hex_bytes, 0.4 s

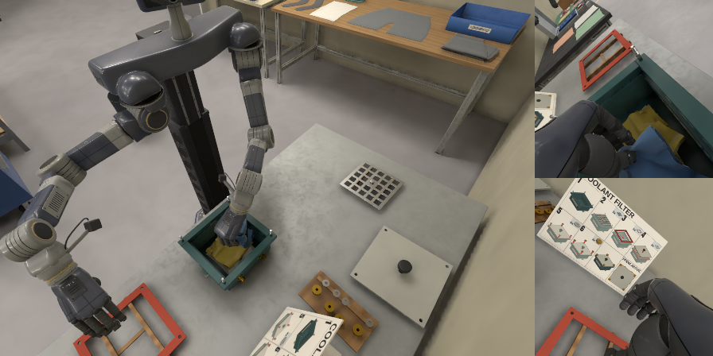R -399 676 187, 6 100 -6, 73 -9 -68, 55, tips 15 12 124, 21 82 125, 4 82 125, -13 82 121, -28 84 109. L -171 840 456, 3 100 3, 68 -4 73, 0, tips 16 -37 125, 24 -52 126, 4 -52 126, -13 -47 121, -28 -49 109. Base. Camera 916, -4 76 65, 100 5 0

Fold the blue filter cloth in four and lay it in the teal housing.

8008008008008008006D78008008008008008008008008008008008008008008007FC6A68CC786803806FFF800800800800800800800800800800800800800800800800800800
